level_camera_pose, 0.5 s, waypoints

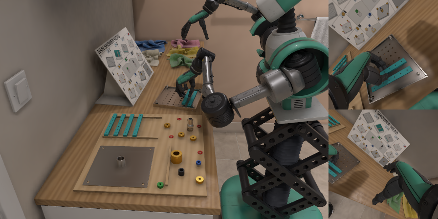R 148 386 1430, 0 100 0, -99 0 10, 96, tips 15 -12 123, 21 106 124, 4 106 125, -13 107 122, -28 104 102. L 91 596 1201, 10 99 -2, 95 -10 -29, 11, tips 15 -34 124, 24 -60 125, 6 -60 125, -10 -42 56, -22 -41 51. Base. Camera 625, -1 49 87, 100 3 0
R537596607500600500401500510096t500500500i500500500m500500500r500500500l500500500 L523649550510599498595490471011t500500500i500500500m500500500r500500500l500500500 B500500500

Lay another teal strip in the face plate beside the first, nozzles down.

L523651550510600498595490471000t501488496i499506498m500506497l501501501
